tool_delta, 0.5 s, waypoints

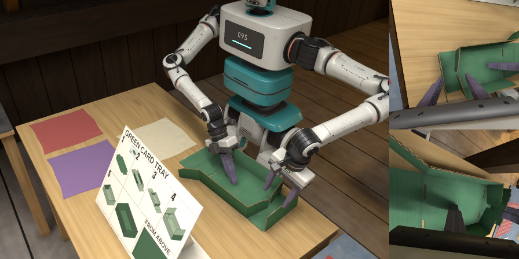R 140 904 919, 32 86 -39, 56 -50 -66, 0. L 262 837 780, -14 98 17, -64 -22 74, 69. Base. Camera 920, 0 59 81, 100 0 0

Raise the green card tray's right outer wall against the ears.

R504492512502502501501 L501491502497500500501 B500500500
